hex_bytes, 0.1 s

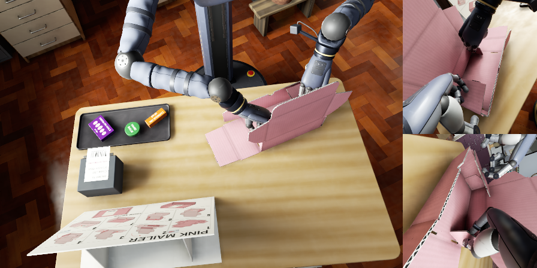R 102 902 434, 11 86 -50, 99 -5 13, 0, tips 15 36 123, 17 48 124, 6 45 62, -10 43 56, -22 42 51. L 249 852 578, -1 98 20, 37 -19 91, 35, tips 15 -12 112, 16 -80 113, 6 -44 74, -10 -40 66, -21 -39 59. Camera 943, -9 89 44, 99 10 0

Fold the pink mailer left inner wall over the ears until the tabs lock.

800800800800800800FFF8127FB8098008008008008008008008008008008008007D37CF82F76C77F91D9D7800800800800800800800800800800800800800800800
